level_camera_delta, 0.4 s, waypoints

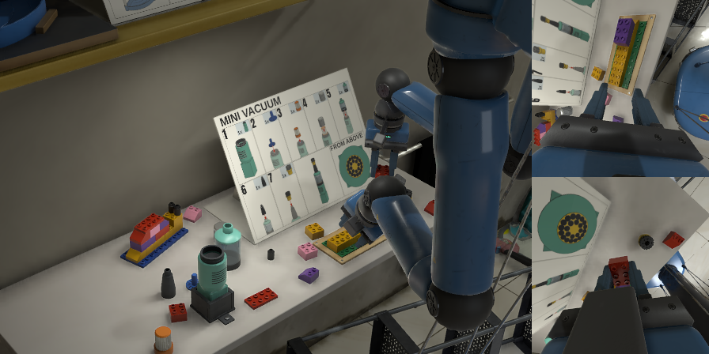R 300 1031 1645, 0 100 1, 99 0 -15, 30. L 215 1042 1422, -14 80 58, 62 53 -58, 44. Base. Camera 1132, 2 54 84, 100 -3 0

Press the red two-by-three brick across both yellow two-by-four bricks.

R446500414499551501488 L503495490509500503500 B500500500
